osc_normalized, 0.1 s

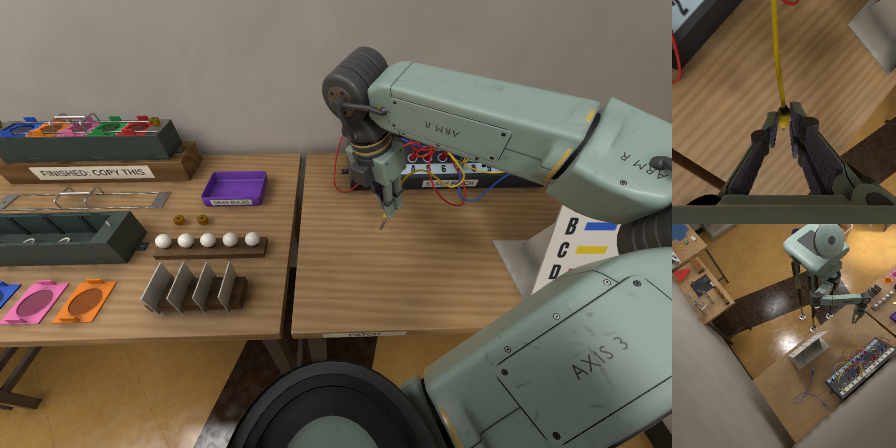R 621 -122 957, 9 -33 -94, -76 -63 15, 15. Base. Head -2 47. Camera 236 -3 1312, 68 -2 -73, -3 -100 0

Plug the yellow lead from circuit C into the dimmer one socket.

[0.073, 0.005, 0.040, -0.065, -0.149, -0.019, 1.00, 0.000, 0.000, 0.000, 0.000, 0.000]
